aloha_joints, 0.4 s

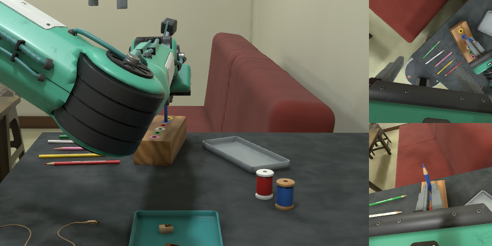R joints 45 51 -61 110 60 -31 2, 632 -137 103, 56 66 -50, 76 -64 1, 6. L joints 94 18 -80 89 -86 101 -108, 589 14 286, 0 0 -100, 0 -100 0, 110. Torso joints 591. Camera -65 -1138 355, 58 78 -24, 80 -60 0
[1.643, 0.313, -1.396, 1.562, -1.504, 1.769, -1.879, 1.00, 0.784, 0.890, -1.058, 1.913, 1.043, -0.546, 0.038, 0.06, 0.591]

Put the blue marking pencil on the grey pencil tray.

[1.643, 0.313, -1.396, 1.562, -1.504, 1.769, -1.879, 1.00, 0.833, 0.905, -1.032, 1.957, 1.072, -0.611, 0.068, 0.00, 0.591]
